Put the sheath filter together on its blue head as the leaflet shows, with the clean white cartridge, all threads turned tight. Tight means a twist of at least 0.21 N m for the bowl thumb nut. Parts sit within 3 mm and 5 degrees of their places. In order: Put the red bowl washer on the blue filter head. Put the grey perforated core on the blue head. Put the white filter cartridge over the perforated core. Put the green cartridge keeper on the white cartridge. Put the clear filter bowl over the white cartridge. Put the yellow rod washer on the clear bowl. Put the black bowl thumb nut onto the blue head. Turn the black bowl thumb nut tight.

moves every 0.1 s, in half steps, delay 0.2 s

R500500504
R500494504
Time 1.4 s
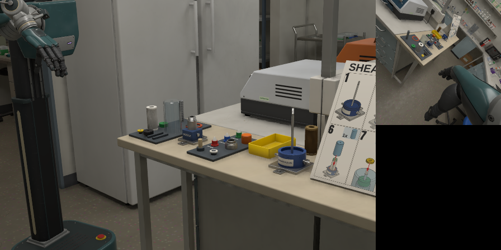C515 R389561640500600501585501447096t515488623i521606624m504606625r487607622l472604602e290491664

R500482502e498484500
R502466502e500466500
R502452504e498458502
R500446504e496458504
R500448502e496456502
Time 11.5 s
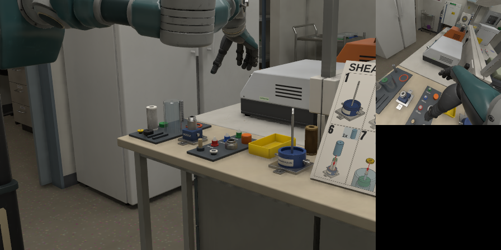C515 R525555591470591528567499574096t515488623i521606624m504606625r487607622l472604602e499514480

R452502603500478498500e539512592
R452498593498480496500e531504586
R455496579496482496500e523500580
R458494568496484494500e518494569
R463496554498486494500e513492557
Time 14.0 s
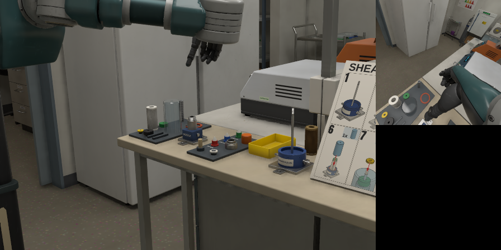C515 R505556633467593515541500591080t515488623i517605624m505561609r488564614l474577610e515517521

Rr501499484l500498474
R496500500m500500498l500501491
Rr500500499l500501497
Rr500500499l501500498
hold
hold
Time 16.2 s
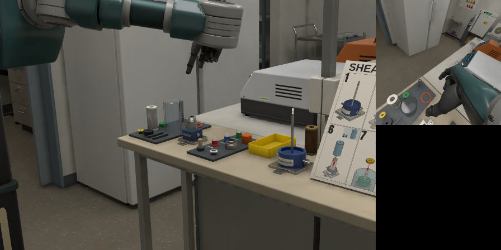C515 R504564635467593514540500592054t515497624i515589624m506544574r490540566l479539560e514521523

R487606523500498500500t500509499i500494498m500500499r500500499l500500499
R487598521500496498500t500497503i500500499m500500501r500501500l500501500
R489578515t500499499m500500501r500500501l500500501
R491554512t500502495i500501500m500500501r500500501l500500501
R496526506502500500500t500510496i501493500m500500497r500500498l500500498
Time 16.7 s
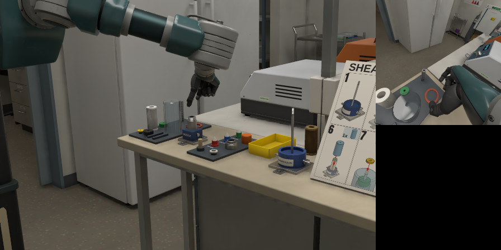C515 R502592642467593512536501593037t515510622i515580616m506544574r490540565l479539559e511533531

Rt499501496i500501500m500500499r500500499l500500499
Rt500501500i500498499m500500499
Rt500504500i500496499m500500497r500500497l500500498
Rt500498498i500503500m500500501r500500501l500500501
hold
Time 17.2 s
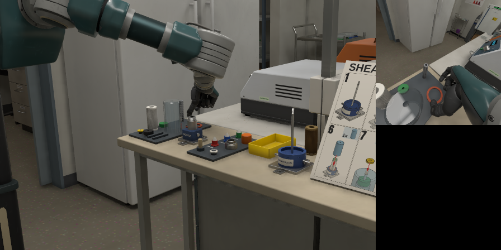C515 R501600643466593513536500593035t515512617i515581615m506544573r490540565l479539559e509537533

hold
R498512502
R498528504
R498544504498500500500
R498548504
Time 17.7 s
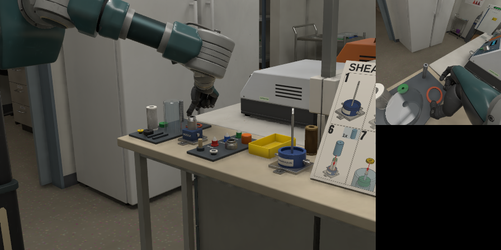C515 R501600643467593513536500593038t515510615i515584615m506544574r490540566l478539560e509538533

R496540502
R496528498e496506506
R498512500
R496508500
R496508500
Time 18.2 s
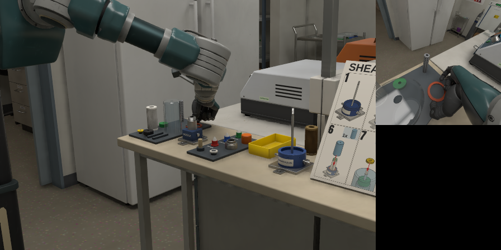C515 R502610644466593513536500593039t516510614i515584615m506544574r490540566l478539560e507542536

Rt498499501
hold
Rt497500501i499500501
Rt497500501
hold
Rt497500501
hold
Rt498503497i500498496
R496512498t500506493i501496493
R496516498t500506493i501496493
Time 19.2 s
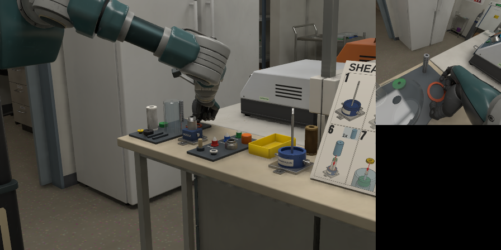C515 R502610644467593512536500593039t516509615i515583616m506544574r490540566l478539560e507541536

R498514500t500505495i501496496
R496508500t499503498i500496498
R496506500t499502500i500499500
Rt499504500i500496500m500500498r500500498l501500498
Rm500500497r500500497
Rm500500497l501500497
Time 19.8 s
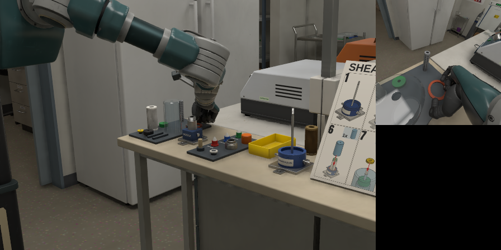C515 R502612644467593512536500593031t517515607i516579608m506544574r490540566l478539560e507542536

Rm500500497r500500497
Rm500500497r500500497l500500497
hold
R496502500m500500497r500500497l500500498
R496496500m500500497l500501498
R498494500
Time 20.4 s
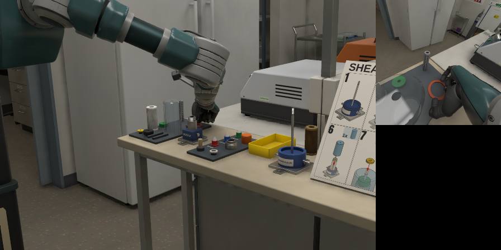C515 R502612644467593513536500593031t517515607i516578608m506544569r490540561l479539555e507542536

R496488500t499504499m500501498r500501499l500501498
R496474500
R496456500
R498430498m500500499r499501499l500501500
R502410492500502500500
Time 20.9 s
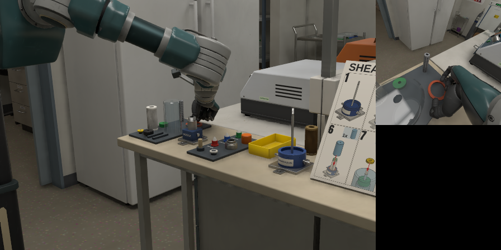C515 R502610644467593512536500593030t516516608i516578609m506545565r491541558l478540553e507541536

R516406473500510500500e520452463
R529418450500520500500
R542444428500528500500
R551466415500532500500
R556478409500534502500
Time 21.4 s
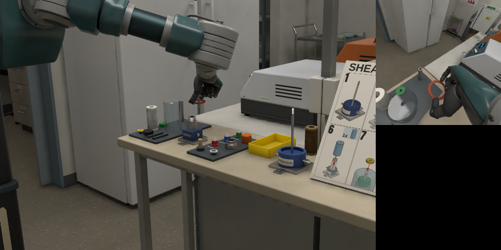C515 R505589638468593515543500590030t516516607i516578609m506545564r490542558l478541552e512531526

R554480409500536502500
R553480411500536500500e485470419
R555480411498536500500t501504500r500501499
R557478411498536500500
R556480409498536500500
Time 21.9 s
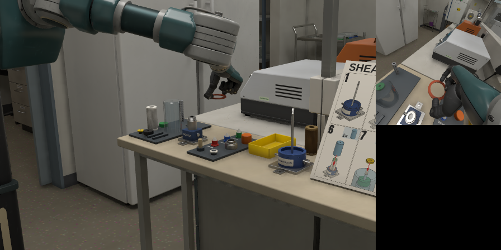C515 R521582615474593525570500572030t516516607i516578609m506545564r490542558l478541552e509525503

R554480409500534500500
R554480409500534500500
R553480411500536500500
R555480411498536500500
R555480411498536500500
